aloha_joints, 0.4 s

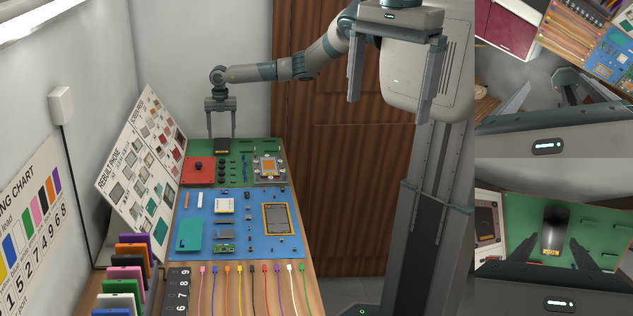R joints -35 48 48 71 -122 84 -99, 150 -833 57, 0 1 -100, -80 60 0, 84. L joints 116 37 -88 112 -64 98 -103, 500 151 562, 0 0 -100, 0 -100 0, 128. Torso joints 938. Base. Camera 1152 577 843, -54 -70 -46, -79 62 -2
[2.020, 0.646, -1.532, 1.955, -1.119, 1.714, -1.791, 1.00, -0.619, 0.845, 0.845, 1.243, -2.127, 1.466, -1.723, 0.66, 0.938, 0.000, 0.000, 0.000]

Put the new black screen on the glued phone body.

[2.020, 0.646, -1.532, 1.955, -1.118, 1.715, -1.791, 1.00, -0.599, 0.842, 0.813, 1.210, -2.141, 1.429, -1.734, 0.66, 0.939, 0.000, 0.000, 0.000]
